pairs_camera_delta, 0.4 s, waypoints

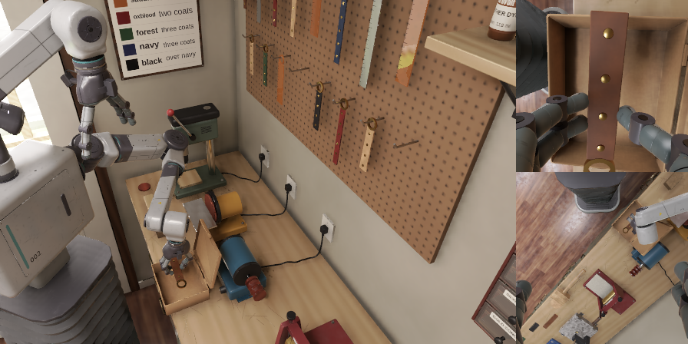R -330 -83 866, -1 80 60, 33 -57 76, 126, tips 0 -75 146, 12 74 147, -12 74 147. L -293 343 1410, -14 75 64, 90 -17 40, 24, tips 0 22 145, 12 -19 146, -12 -19 146. Camera 1232, 1 -80 -60

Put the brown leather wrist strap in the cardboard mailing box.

R: position x=+0 y=+0 z=+0 rotation rx=+0.0 ry=+0.0 rz=-0.1 | L: position x=+7 y=+51 z=+46 rotation rx=-2.5 ry=+5.0 rz=-6.7 grip=-15 thumb thumb_x=+0 thumb_y=-6 thumb_z=-2 index index_x=+0 index_y=+4 index_z=-1 middle middle_x=+0 middle_y=+4 middle_z=-1
